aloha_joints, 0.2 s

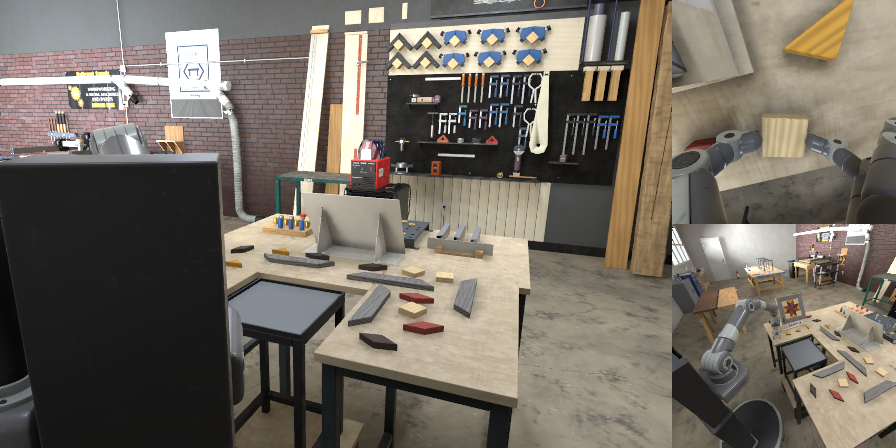R joints -20 64 -12 59 -9 71 131, 748 160 19, -3 -3 -100, -79 -62 5, 52, tips 0 -39 161, 30 125 157, 0 37 163, -30 125 157. Torso joints 799. Base. Camera -585 -112 543, 95 -22 -24, -22 -97 1
[-0.342, 1.120, -0.212, 1.023, -0.153, 1.243, 2.280, 0.34, 0.000, -0.039, 0.161, 0.030, 0.125, 0.157, 0.000, 0.037, 0.163, -0.030, 0.125, 0.157, 0.799, 0.000, 0.000, 0.000]

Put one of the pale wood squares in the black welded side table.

[-0.339, 1.131, -0.213, 1.002, -0.158, 1.272, 2.277, 0.28, 0.000, -0.034, 0.158, 0.030, 0.125, 0.157, 0.000, 0.032, 0.160, -0.030, 0.125, 0.157, 0.799, 0.000, 0.000, 0.000]
